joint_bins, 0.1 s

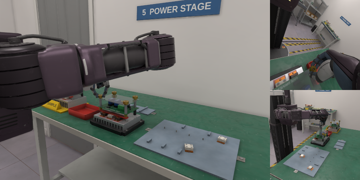R joints 98 22 -97 88 131 -68 -65, 442 45 124, 0 0 -100, -52 85 0, 13, tips 12 27 104, 20 53 105, 4 54 104, -8 34 48, -18 34 43. Torso joints 565. Base. Camera -59 -476 324, 80 55 -24, 57 -82 2

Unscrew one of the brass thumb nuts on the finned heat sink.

129 126 126 125 131 126 124 0 128 128 128 128 128 128 128 128 128 128 128 128 128 129 127 128 128 128 128
